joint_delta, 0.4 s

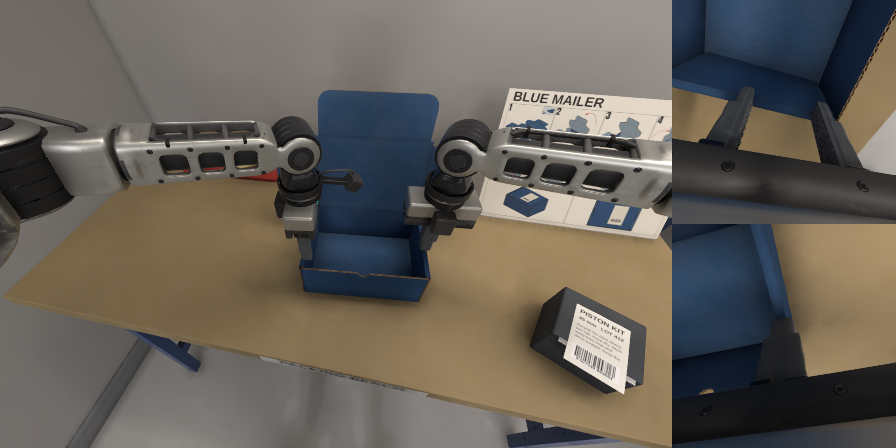R joints 79 43 -93 102 80 -82 66, 432 -173 107, 0 0 -100, -10 -100 0, 0. L joints 81 22 -96 92 82 -81 -23, 439 52 108, 0 -1 -100, -100 6 0, 55. Torso joints 472. Base. Head 0 49. Camera 113 -1 523, 66 0 -75, 0 -100 0

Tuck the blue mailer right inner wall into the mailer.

R502501504504506496501500 L509507502515504485507501 T498 B500500501 E500500
